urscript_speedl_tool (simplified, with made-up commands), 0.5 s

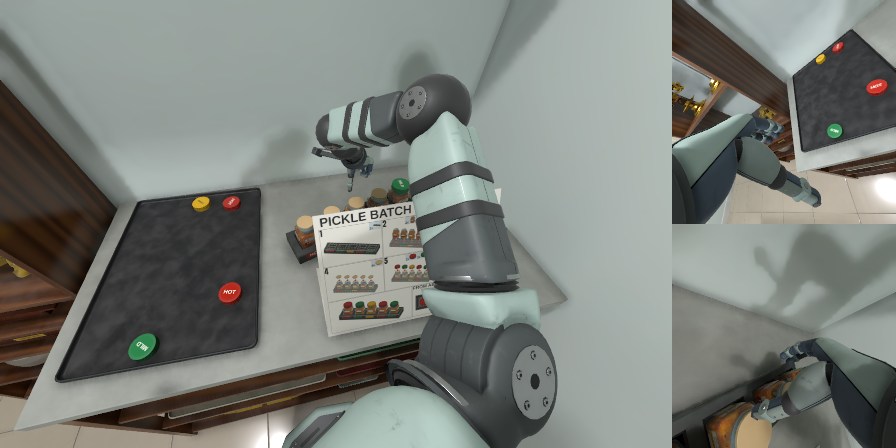R 65 493 604, 1 100 -1, 56 0 83, 69, tips 13 -2 105, 20 79 105, 5 80 105, -8 34 55. L -382 319 33, 0 100 0, 62 0 -78, 81, tips 13 10 103, 18 -89 104, 3 -89 105, -11 -90 102. Base. Head -39 49. Camera 640, 0 75 66, 100 0 0

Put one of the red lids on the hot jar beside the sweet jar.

right: speedl(in_tool([0.151, -0.185, 0.008, 0.00, 0.00, -0.40]), a=5)
right: rq_move(39)
right: set_thumb([0.000, 0.000, 0.000])
right: set_index([0.000, 0.000, 0.000])
right: set_middle([0.000, 0.000, 0.000])
right: set_ring([0.000, 0.000, 0.000])
left: speedl(in_tool([-0.001, 0.000, 0.000, 0.00, 0.00, 0.00]), a=5)
left: rq_move(0)
left: set_thumb([0.000, 0.000, 0.000])
left: set_index([0.000, 0.000, 0.000])
left: set_middle([0.000, 0.000, 0.000])
left: set_ring([0.000, 0.000, 0.000])
set_base([0.000, 0.000, 0.000])
set_head([0.00, 0.00])
